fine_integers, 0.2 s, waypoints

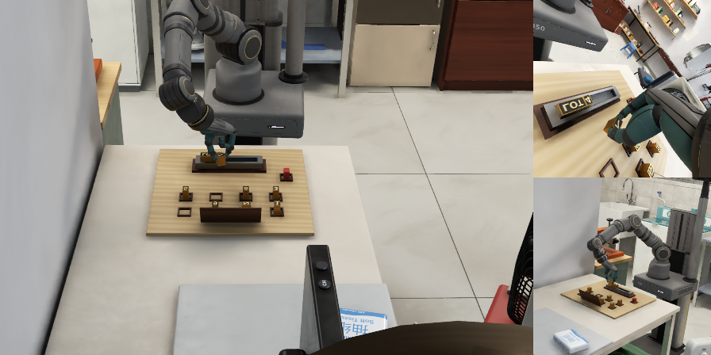R 474 -15 85, 0 0 -100, -42 91 0, 9, tips 13 23 104, 14 51 105, 6 38 52. Camera 1970 111 1000, -84 -1 -55, -3 100 3
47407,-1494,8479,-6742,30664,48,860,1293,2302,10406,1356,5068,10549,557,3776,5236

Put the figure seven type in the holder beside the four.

45763,-1353,8542,-12346,28875,50,0,1392,3383,10122,1503,4000,10206,557,3778,5226
